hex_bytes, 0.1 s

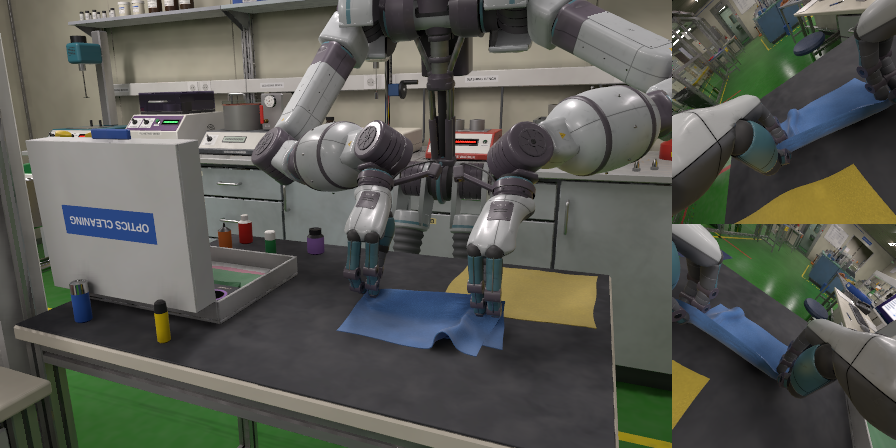R 53 334 882, -1 100 -2, -43 -2 -90, 0, tips 21 53 151, 30 70 154, 6 68 152. L 226 335 790, -1 100 -1, 43 2 90, 0, tips 23 -52 151, 29 -70 154, 6 -69 153. Base. Camera 377, -1 25 97, 100 3 0

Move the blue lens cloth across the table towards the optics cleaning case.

7FB7E87FF800800800FFF8008008008008008008008008007FF8218007F87FD800FFF800800800800800800800800800800800800
